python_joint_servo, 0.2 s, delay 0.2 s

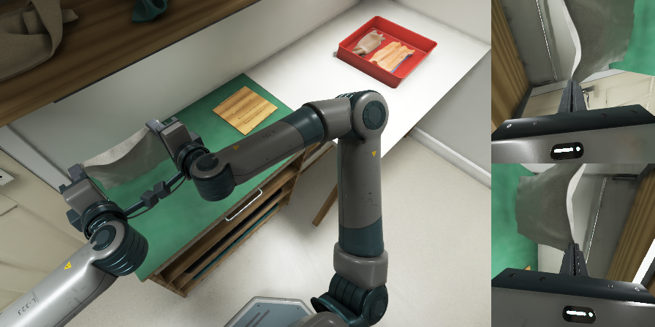R joints 138 30 -100 115 61 -80 -1, 664 -100 386, 95 0 -31, 31 0 95, 2. L joints 128 29 -86 114 57 -90 -6, 663 92 386, 95 1 -31, -31 0 -95, 2. Torso joints 458. Base. Camera 201 15 903, 39 -35 -85, -66 -75 0
right.servo_j([2.409, 0.532, -1.738, 2.004, 1.072, -1.391, -0.021])
right.gripper.move(0.002)
left.servo_j([2.232, 0.514, -1.509, 1.997, 0.995, -1.578, -0.102])
left.gripper.move(0.002)
torso.move(0.458)
base.move(0.000, 0.000, 0.000)

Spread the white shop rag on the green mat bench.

right.servo_j([2.332, 0.496, -1.766, 1.812, 1.043, -1.286, -0.136])
right.gripper.move(0.000)
left.servo_j([2.174, 0.472, -1.546, 1.796, 0.957, -1.457, -0.211])
